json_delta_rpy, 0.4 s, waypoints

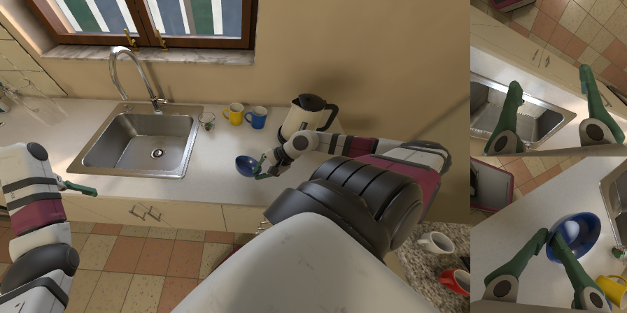R 277 -311 91, 34 46 -82, 94 -10 33, 4. L 562 212 139, 0 0 -100, 0 100 0, 100. Camera 105 -49 622, 44 -39 -81, -66 -75 0

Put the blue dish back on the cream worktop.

{"right": {"position": {"x": -32.0, "y": -14.9, "z": -24.2}, "rotation": {"roll": -15.3, "pitch": -0.9, "yaw": 6.2}, "grip": 0.00}, "left": {"position": {"x": 0.1, "y": 0.2, "z": 0.0}}}
